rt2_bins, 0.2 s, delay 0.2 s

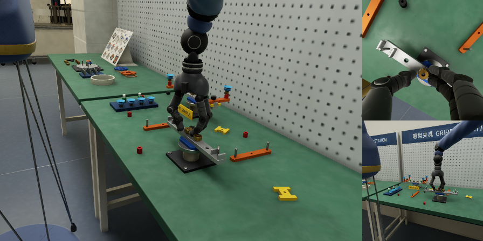R 563 -383 107, 1 0 -100, 55 -83 0, 28, tips 0 -26 177, 15 24 178, -15 24 178. Base. Camera 152 -1046 446, 46 80 -38, 88 -48 6

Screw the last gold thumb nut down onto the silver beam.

0 127 128 128 126 128 127 228 128 132 128 128 123 128 128 123 128 128 128 128
